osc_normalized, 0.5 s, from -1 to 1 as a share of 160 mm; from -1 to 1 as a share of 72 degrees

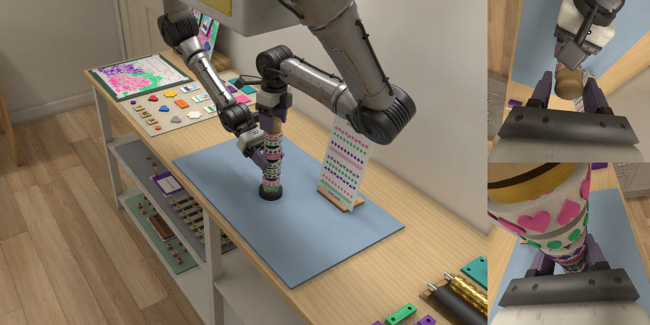R -106 -5 931, -11 91 -40, 99 12 0, 51. L -105 -3 1058, -1 0 -100, -94 -33 1, 53. Camera 592 902 1737, -45 -68 -58, -83 55 0

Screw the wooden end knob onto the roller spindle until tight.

[0.000, 0.000, 0.000, 0.000, 0.000, 0.000, 0.09, -0.003, -0.001, -0.006, 0.001, -0.003, 0.824, -0.12]
